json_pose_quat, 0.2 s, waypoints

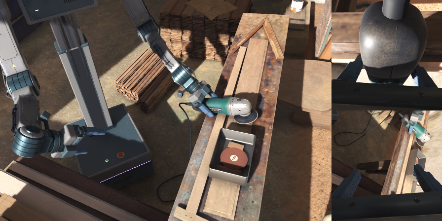R 676 -76 1004, -19 74 -65, 20 68 71, 99. L 556 468 785, 59 46 -67, -61 79 1, 82. Camera 1357 -65 1746, -66 25 -71, 42 90 -8
{"right": {"position": [0.676, -0.076, 1.004], "rotation": [0.127, -0.052, -0.907, -0.398], "gripper": 0.099}, "left": {"position": [0.556, 0.468, 0.785], "rotation": [0.384, -0.291, 0.866, 0.137], "gripper": 0.082}}

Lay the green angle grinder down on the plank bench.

{"left": {"position": [0.552, 0.465, 0.792], "rotation": [0.384, -0.291, 0.866, 0.136]}}
